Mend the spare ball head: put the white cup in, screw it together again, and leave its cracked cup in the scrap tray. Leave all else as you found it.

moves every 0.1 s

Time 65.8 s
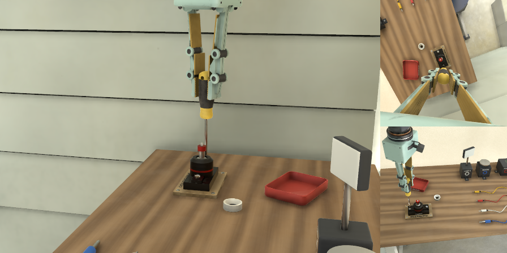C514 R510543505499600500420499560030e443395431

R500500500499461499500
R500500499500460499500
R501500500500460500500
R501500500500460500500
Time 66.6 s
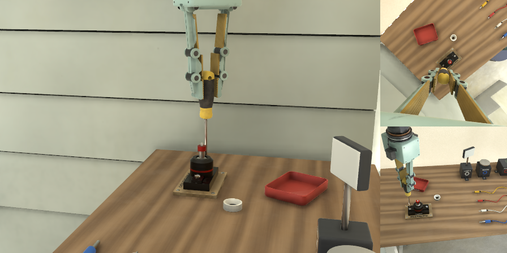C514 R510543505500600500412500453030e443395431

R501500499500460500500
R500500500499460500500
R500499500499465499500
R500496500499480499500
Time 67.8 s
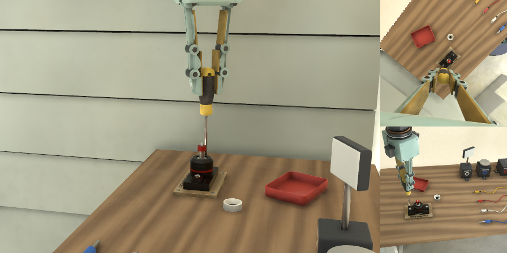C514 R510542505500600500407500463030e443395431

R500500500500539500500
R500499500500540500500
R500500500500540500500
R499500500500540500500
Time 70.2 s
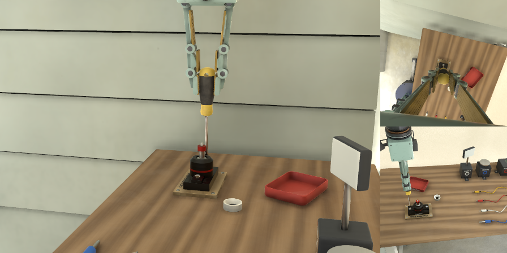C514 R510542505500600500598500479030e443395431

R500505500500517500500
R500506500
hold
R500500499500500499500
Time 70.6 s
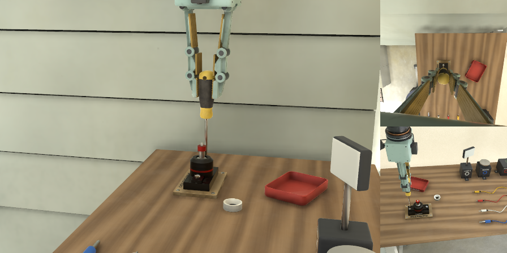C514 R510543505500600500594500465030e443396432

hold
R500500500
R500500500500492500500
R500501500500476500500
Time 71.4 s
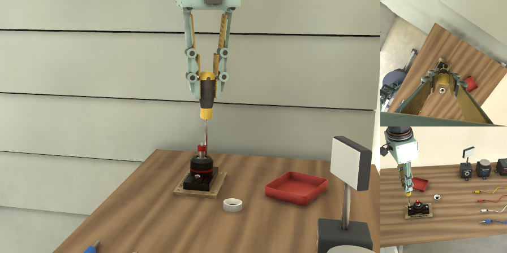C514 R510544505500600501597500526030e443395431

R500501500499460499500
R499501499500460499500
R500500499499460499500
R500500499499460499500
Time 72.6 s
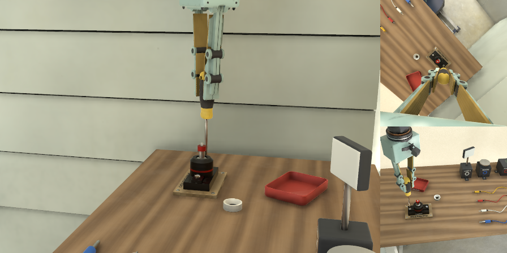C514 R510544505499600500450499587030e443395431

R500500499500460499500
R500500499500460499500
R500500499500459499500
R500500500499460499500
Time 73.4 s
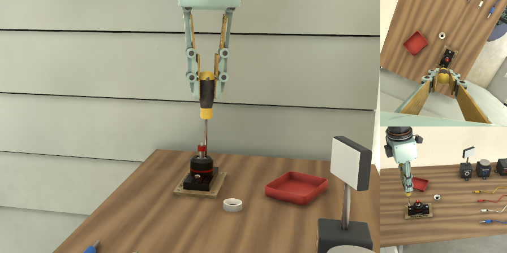C514 R510544505500600501401500483030e443395431

R501500500499460499500
R501500500499460500500
R501501501499460499500
R500501500500460499500
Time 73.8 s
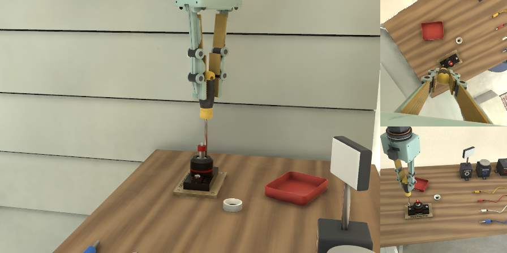C514 R510544505499600500424500435030e443396431

R500500500500460499500
R500498500499470499500
R500494500499487500500
R500494500500508500500
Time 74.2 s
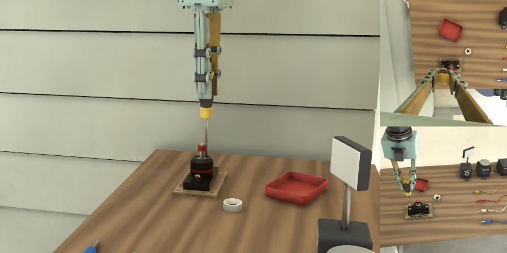C514 R510543505500600500464500407030e443395431

R500496499500527500500
R500499500500538500500
R500500500500540500500
R499500500500540500500
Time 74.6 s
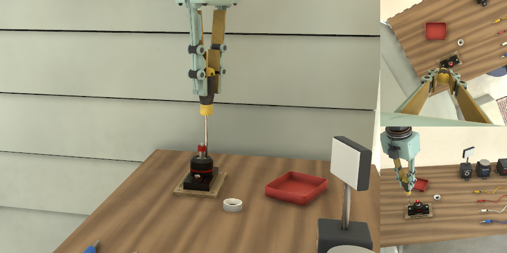C514 R510542505500600500424500435030e443395431

R499500500500540500500
R500500500500540500500
R500500500500540500500
R500500500500540500500
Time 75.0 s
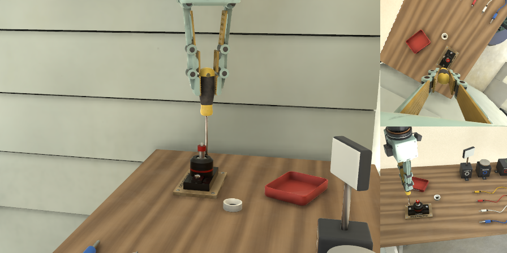C514 R510542505500600500401500490030e443395431

R499500500500540500500
R499500500500540500500
R500500500500540500500
R500499500500540500500
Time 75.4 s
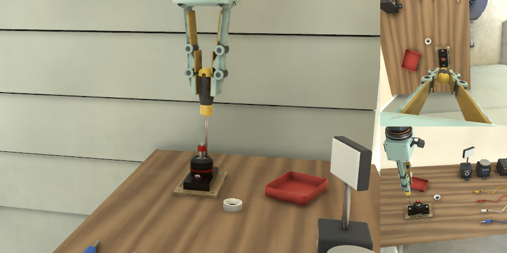C514 R510542505500600500413500549030e442395431

R500500500500540500500
R500500500500540500500
R500500501500540500500
R500499501500540500500
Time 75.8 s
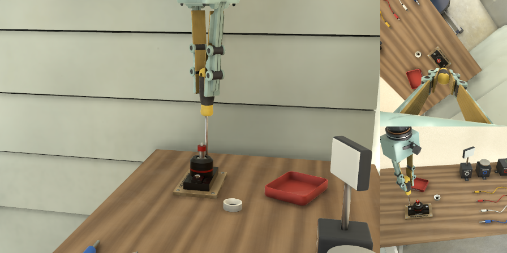C514 R510542505500600500456500590030e443395431

R499499501500540500500
R500500500501540500500
R500500500501540500500
R500500500500541500500
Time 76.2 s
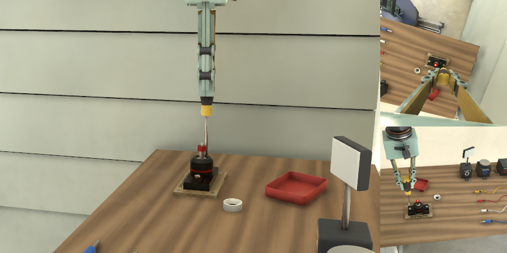C514 R510542505500600500516500599030e442394431

R500500500500540500500
R500500500500540500500
R500499500500540500500
R500499501500540500500
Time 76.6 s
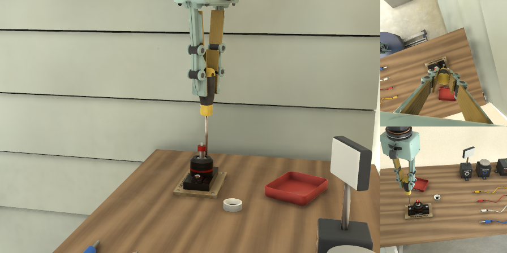C514 R510542505500600500570500571030e442394431

R501500500500540500500
R501500500500540500500
R500500500500540500500
R500500500500540500500
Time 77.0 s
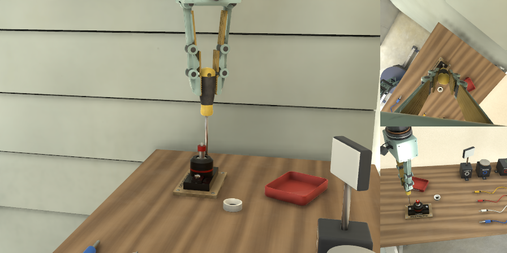C514 R510542505500600500598500519030e443395431

R500500500500540500500
R501500500500539500500
R501502500500527500500
R500506500500511500500
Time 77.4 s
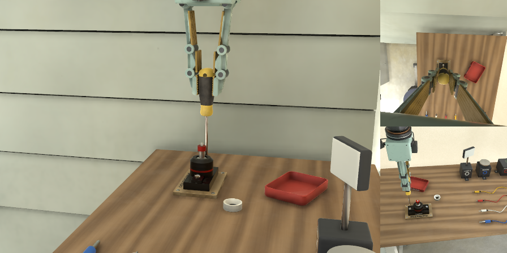C514 R510542505500600500595500469030e443395431

R500506500
hold
hold
R500498500
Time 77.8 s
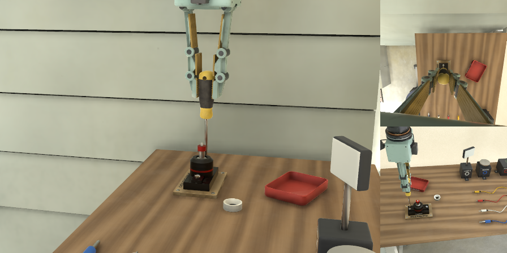C514 R510543505500600500594500465030e443396432

R500496500
hold
R500499500
R500502500
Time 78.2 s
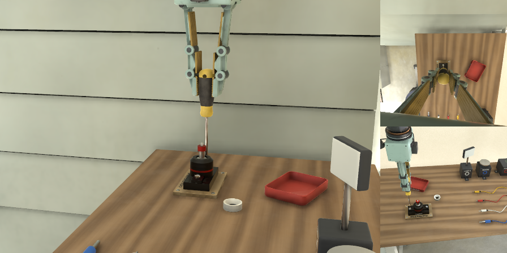C514 R510542505500600500594500465030e443395431

R500503500500501500500
R500503500
R499503500
hold
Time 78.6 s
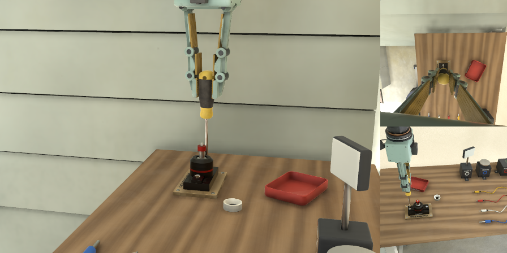C514 R510543505500600500593500464030e443395432

R500503500
hold
hold
R500500500
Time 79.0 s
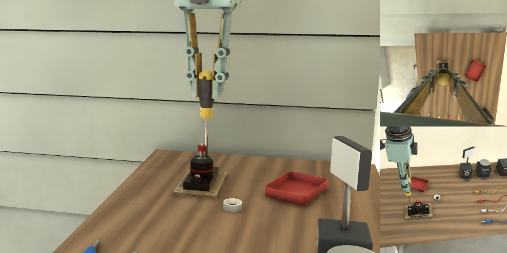C514 R510543505500600500593500464030e443395432

R499497500
R499497499
hold
R500502499
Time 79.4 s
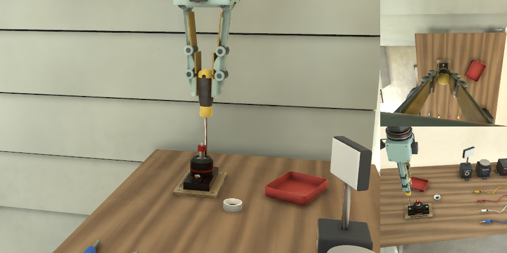C514 R510543505500600500593500464030e443395431

R500503499
R500503500
R500503500
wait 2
R500500500
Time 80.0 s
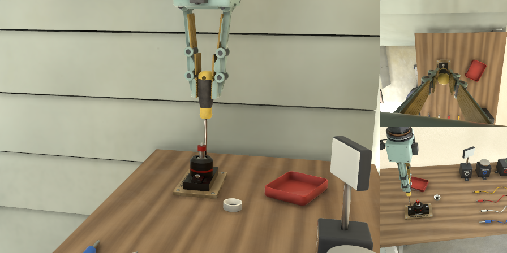C514 R510543505500600500593500464030e443395431

R500497500
R501497501
R501498503
R501502502
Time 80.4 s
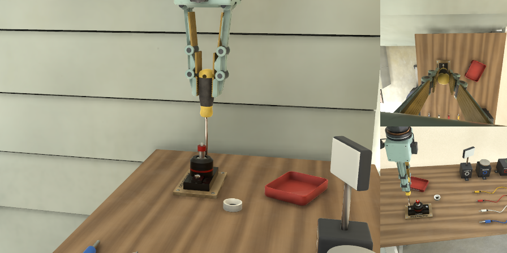C514 R510543506500600500593500464030e443395431

R500503501
R500503500
R500503500
hold
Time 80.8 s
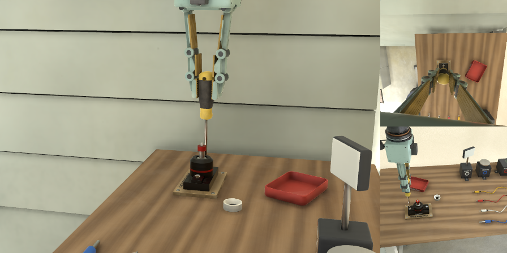C514 R510544506500600500593500464030e443396432

hold
R500502500500483499500
R499502500500466499500
R499503500500459499500
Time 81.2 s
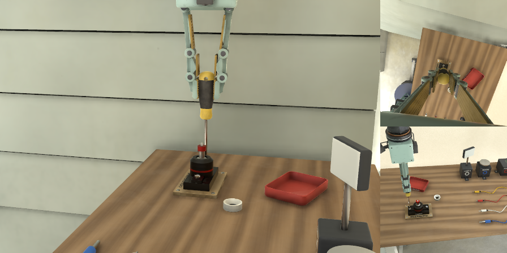C514 R510544506500600500600500495030e443396432

R500503500499459500500
R500502500499459500500
R500502500500460500500
R499502499500460499500
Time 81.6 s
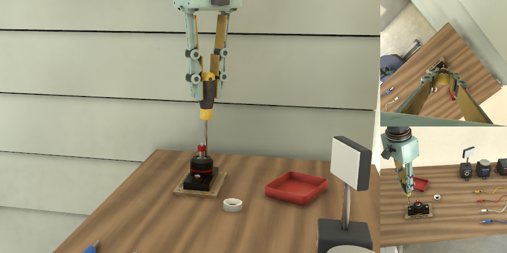C514 R510544506500600500588500547030e443396432

R499502499500459499500
R499502499499459500500
R500502499499460500500
R500502499499459500500
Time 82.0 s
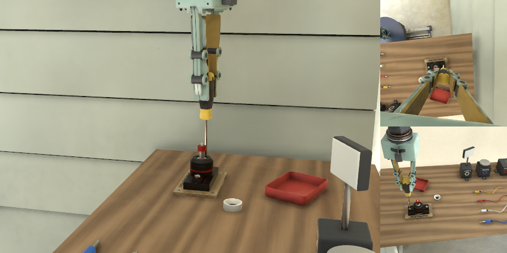C514 R509544505500600501538499592030e443395431

R500502499499459500500
R500502499499459500500
R500502499499460500500
R500502499499460500500
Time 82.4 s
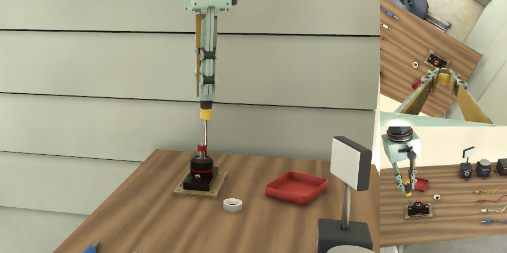C514 R509544505500600501478499598030e443395431

R500502499499460500500
R500502498499459500500
R500502498499459500500
R501502499499460500500
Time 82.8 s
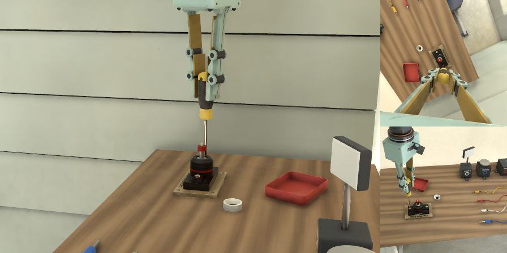C514 R509544505500600501426499567030e443395431

R501502499498459500500
R501502499498459499500
R501502499499460499500
R501502499499459500500
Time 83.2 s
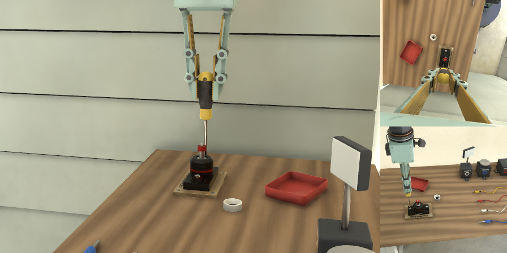C514 R510544505500600501401500512030e443395431

R502502499499459500500
R501502499499460499500
R501502500498460499500
R501502500498459499500
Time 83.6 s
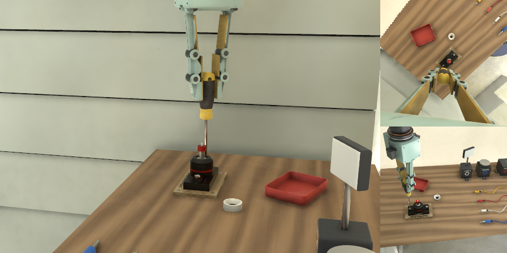C514 R510544505499600501412500453030e443395431

R501502500499459499500
R501502499499459499500
R501502500499460499500
R501501501499465499500
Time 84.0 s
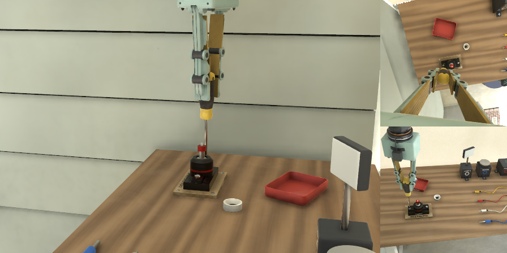C514 R510544505499600501454501411030e444395431

R501498500499480499500
R501495500499498499500
R500495499499519499500
R499497499500534500500
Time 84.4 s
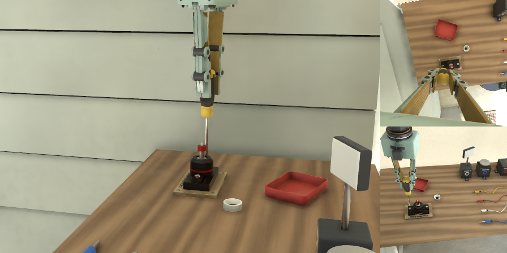C514 R510542505500600500446500416030e443395431

R499500499500540500500
R500500499500540500500
R499500500500540500500
R499500500500540500500
